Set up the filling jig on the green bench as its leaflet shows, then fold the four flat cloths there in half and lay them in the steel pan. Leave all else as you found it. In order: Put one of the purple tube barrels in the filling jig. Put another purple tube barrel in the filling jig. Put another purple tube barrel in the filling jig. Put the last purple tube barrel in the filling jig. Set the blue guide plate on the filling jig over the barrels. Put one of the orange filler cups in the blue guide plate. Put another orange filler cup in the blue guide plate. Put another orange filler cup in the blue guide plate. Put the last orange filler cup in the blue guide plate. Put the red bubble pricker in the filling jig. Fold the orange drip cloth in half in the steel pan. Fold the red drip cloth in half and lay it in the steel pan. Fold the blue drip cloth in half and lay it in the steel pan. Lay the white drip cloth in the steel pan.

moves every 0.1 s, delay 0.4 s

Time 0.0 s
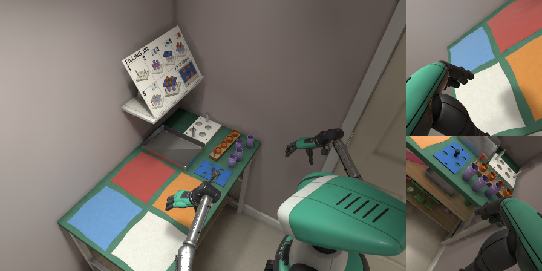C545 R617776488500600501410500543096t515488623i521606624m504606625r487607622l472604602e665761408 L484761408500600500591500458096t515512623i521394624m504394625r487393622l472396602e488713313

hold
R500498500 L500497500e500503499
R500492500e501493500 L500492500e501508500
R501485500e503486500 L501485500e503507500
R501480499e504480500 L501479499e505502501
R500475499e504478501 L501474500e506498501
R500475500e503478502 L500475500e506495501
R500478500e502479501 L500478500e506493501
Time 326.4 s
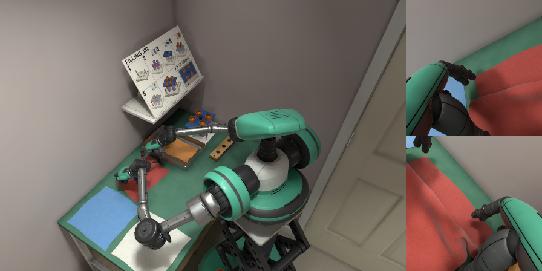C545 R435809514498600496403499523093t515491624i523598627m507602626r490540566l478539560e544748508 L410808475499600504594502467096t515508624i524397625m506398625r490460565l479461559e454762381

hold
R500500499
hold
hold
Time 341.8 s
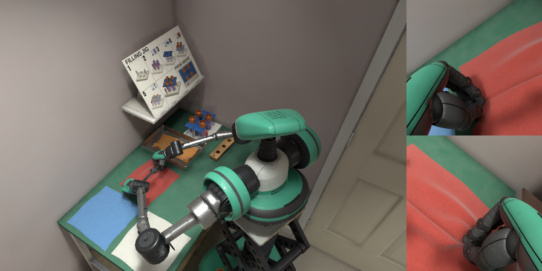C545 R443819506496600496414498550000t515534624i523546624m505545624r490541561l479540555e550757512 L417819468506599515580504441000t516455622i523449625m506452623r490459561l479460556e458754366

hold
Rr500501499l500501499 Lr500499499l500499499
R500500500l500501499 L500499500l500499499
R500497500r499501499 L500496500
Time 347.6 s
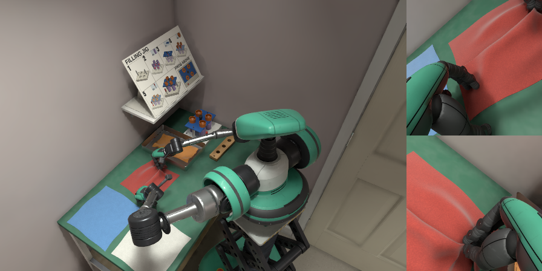C545 R443815507496600496414499551000t515534624i522545624m505544624r490542556l478542551e550755514 L437818454508600505577497437061t515489624i524418626m507408627r490460566l479461560e456720366

Lm499513498
hold
hold
Lm499506500
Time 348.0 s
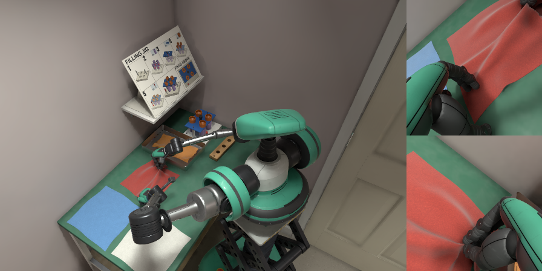C545 R444815507496600496414498551000t515534624i522545624m505544624r490542556l478542551e550755514 L441818451508600504577496437058t515489624i524418626m507414626r490460566l479461560e457717366

hold
L502500498m499504500
R500500500499500500500 L501498498m499504500
R500499500498499501500 L499495500m499502500
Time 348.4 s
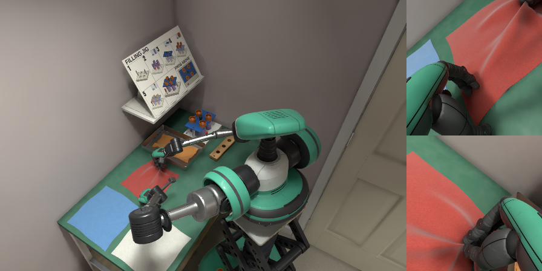C545 R443815506496600496414499551000t515534624i522545624m505544624r490542556l478542551e550755514 L441818451509600504577496437054t515489624i524418626m507421624r490460566l479461560e457717366

R501499501498499501500 L496491503m500499501
R501500501497499502500 L493492507500500501500m501494501
R500500500497499502500 L489496510500500502500
R500499500497499502500 L487499512m501495500e495513502
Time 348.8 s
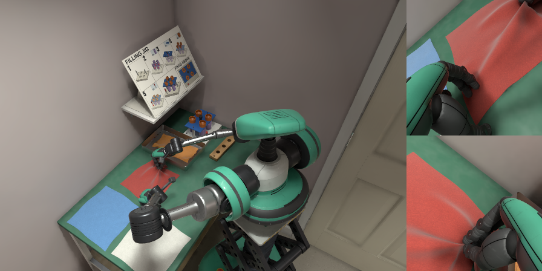C545 R443815506496600495414499550000t515534624i522545624m505544624r490542556l478542551e550756514 L441818450510599503577495437052t515489624i524418626m505425624r490460566l479461560e457716366

R500499500497499502500 L486500514501499502500e495518501
R501499501497499502500 L486500514
R501500501497500502500 L487500514501500502500
R500499500496499502500 L486499514
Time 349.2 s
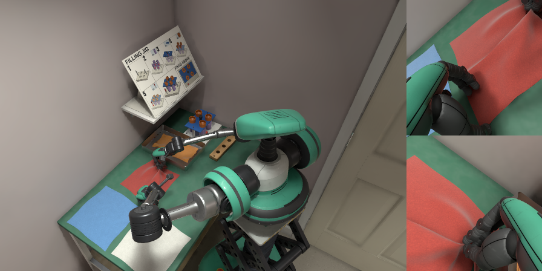C545 R444814506493599491413499549000t515534624i522545624m505544624r490542556l478542551e551756515 L438815454508600503577496437055t515489624i524418626m506419625r490460566l479461560e457716367

R501500500496499502500 L485500513500499502500
R501499501497499502500 L486500513500499502500e511568491
R500499500497499502500 L487501514501500502500e508550504
R500499500497499502500 L488501515501500503500e505535508
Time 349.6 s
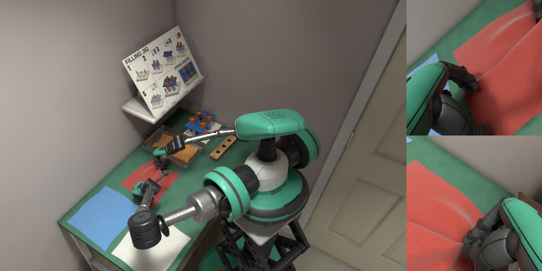C545 R443814507490599486412498548000t515534624i522545624m505544624r490542556l478542551e553757517 L431815460506600504578498437056t515489624i524418626m507418625r490460566l479461560e455725367

R501500501497499501500 L490504512
R501500501497499501500 L493506508
R500500501498500501500 L496508505
R500499500498500501500 L499507502
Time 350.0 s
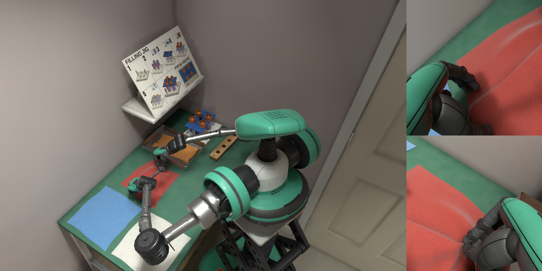C545 R443814506488597481412498547000t515534624i522545624m505544624r490542556l478542551e555758518 L425816465504600505578500438056t515489624i524418626m507418625r490460566l479461560e458750364

L500505500
L501504499
hold
L500504500500500500500
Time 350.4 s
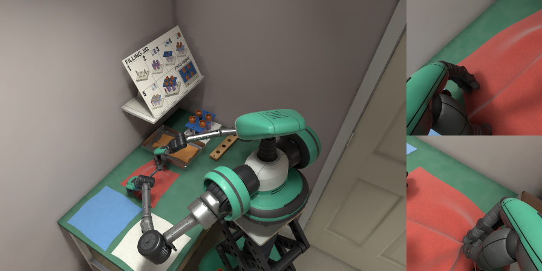C545 R444814507487596477411499546000t515534624i522545624m505544624r490542556l478542551e556759518 L422819468502600505579501438056t515489624i524418626m507418625r490460566l479461560e459759368

hold
hold
hold
Lm499499501
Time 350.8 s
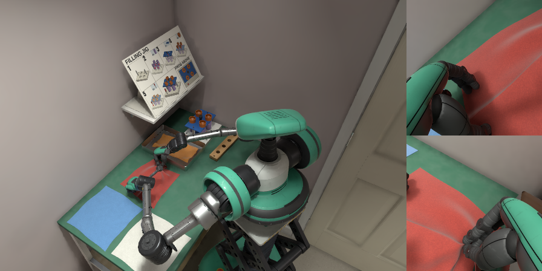C545 R444814507486596476411499546000t515534624i522545624m505544624r490542556l478542551e556759519 L422819468502600505579502438056t515489624i524418626m507418625r490460566l479461560e460760368

hold
Lt500499501
hold
Lt500498501
Lt501498500
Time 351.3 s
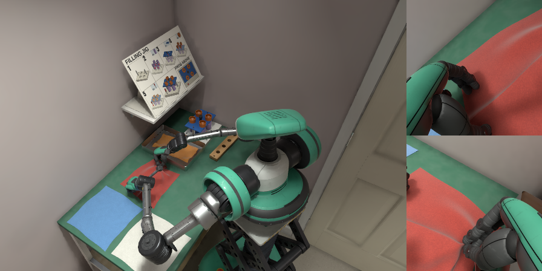C545 R444814506487596476411499546000t515534624i522545624m505544624r490542556l478542551e556759519 L422819469502600505579502438056t515489624i524418626m506418625r490460566l479461560e460760368

Lm500498500
L500504499i500502500m500502500
Lt501493499i500505499m500505499r500500498l500500498
Lr500500497
Lt501494500i500503500l501500497
Lt500495500r500500497
Lt500496500l500499498
Lt500497500r500499499
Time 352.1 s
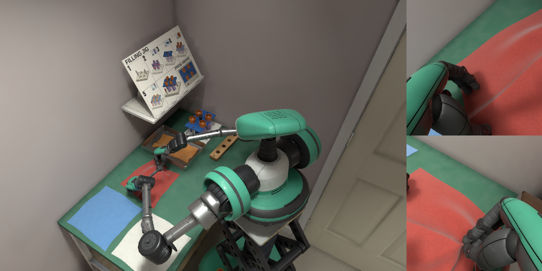C545 R444814506487596476411499546000t515535624i522545624m505544624r490542556l478542551e556759519 L422819469502600505578502438054t515489625i524420625m506419625r490460565l479461559e460760368

Lt500498500m500501501
L500502500r500500501l500500501
L500500500i500499500r500500502l501501502
L499499500
L498498501r500500502
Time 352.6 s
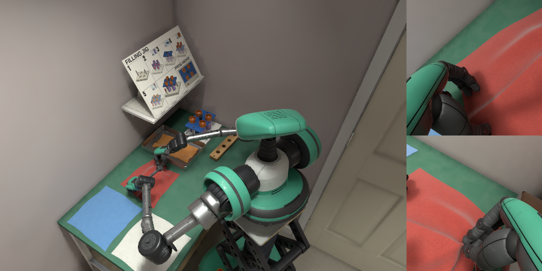C545 R444814506487596476411499546000t515535624i522545624m505544624r490542556l478542551e556759519 L422819468502600505579501438050t515488624i524423625m506422625r490459561l478460555e460760368

L498499502i500501500l500500501
L499502502
L499504501t500502500i500496500m500495500r500500502l500500502
L499504500t500502500i500495500m501493500
Lt500502500m501492500
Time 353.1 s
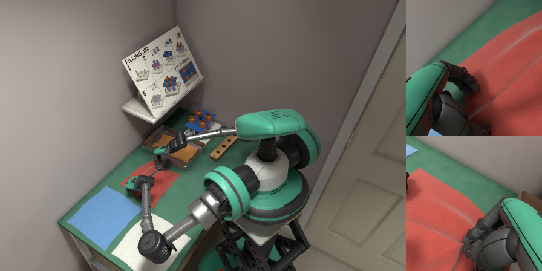C545 R444814507487596476411499546000t515535624i522545624m505544624r490542556l478542551e556759519 L421818469502600505579502438049t515486624i524422625m506423625r490459564l479461557e460760368

L500504499m500494500
Lm500496500
Lt500502500
Lt500497500i500503500m500501500
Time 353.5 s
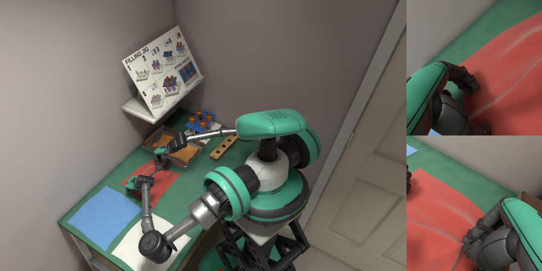C545 R444814506486596476411499546000t515535624i522545624m505544624r490542556l478542551e556759519 L421819469502600505579502438053t515488624i524419625m506420625r490459566l479461559e460761369

Lt500495500i500505500m500504500
hold
Li500505500m500505500
Lt500495500i500505500m500505500
Li500505500
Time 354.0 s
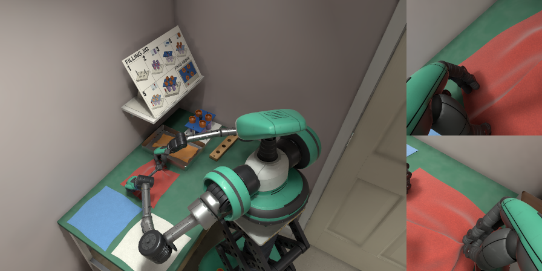C545 R444814506487596476411499546000t515535624i522545624m505544624r490542556l478542551e556759519 L421819469502600505579502438054t515488624i524419625m507417625r490459566l479461560e460761369

Lt500499500i500505500m500504500
Li500505500m500505500
Li500505500
Lt500499500i500505500m500505500
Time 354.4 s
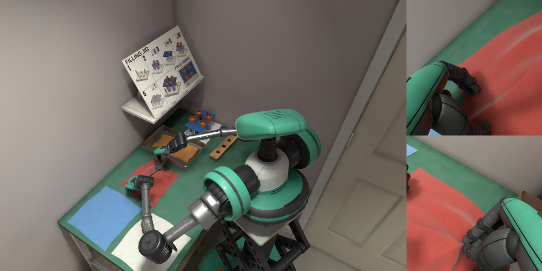C545 R444814506487596476411499546000t515535624i522545624m505544624r490542556l478542551e556759519 L421819469502600505579502438048t515487624i524426625m507421625r490459566l479461560e460761369

Li500505500
Li500505500m500505500
Li500505500
Li500505500m499501500
